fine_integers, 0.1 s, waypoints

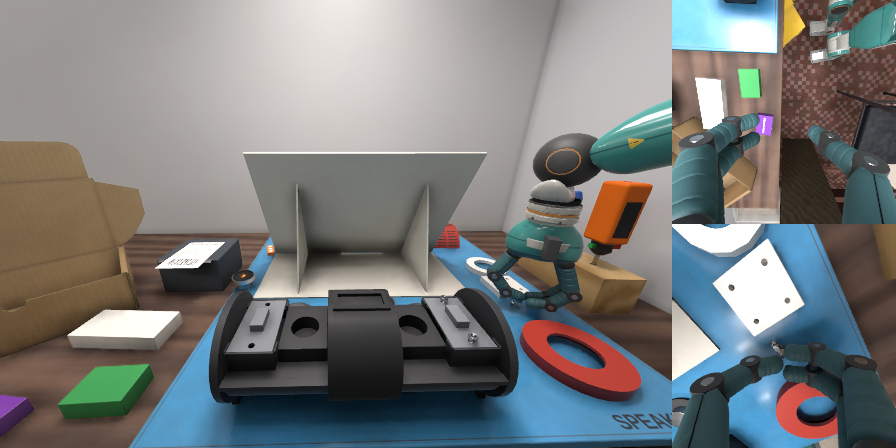R 471 -386 830, -1 0 -100, -61 -79 1, 0, tips 0 -9 129, 12 8 130, -12 6 130. L 359 260 985, 0 0 -100, -99 15 0, 53, tips 0 36 146, 12 -35 146, -12 -34 147. Base. Head -9 19. Camera 200 -15 1084, 93 -15 -32, -16 -99 0
47078,-38579,82984,29699,-10132,-133,0,0,-937,12927,1152,815,13029,-1151,605,12972,35914,25987,98454,20411,-23852,-71,5305,0,3564,14551,1152,-3460,14630,-1152,-3443,14676,0,0,0,-1636,3286

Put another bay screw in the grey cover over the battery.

47102,-38582,83321,29654,-10179,-103,0,0,-775,12819,1152,635,12951,-1152,663,12978,35961,25927,98401,20518,-23728,-138,5326,0,3527,14559,1151,-3405,14638,-1152,-3430,14681,-3,18,-4,-1636,3286
